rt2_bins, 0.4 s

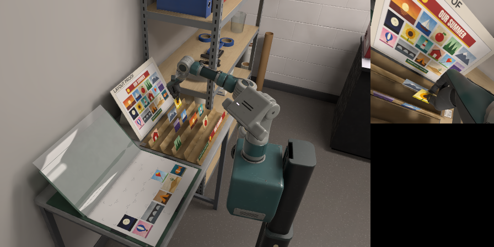R 466 -605 129, -26 4 -96, 91 -31 -26, 0, tips 15 40 124, 17 52 126, 6 44 67, -9 41 60, -22 40 55. Base. Camera 117 784 1084, 16 -77 -62, -97 -23 3

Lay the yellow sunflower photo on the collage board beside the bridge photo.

0 130 203 127 132 146 128 255 128 128 128 128 128 128 128 128 128 127 129 127 128 128 128 128 128 128
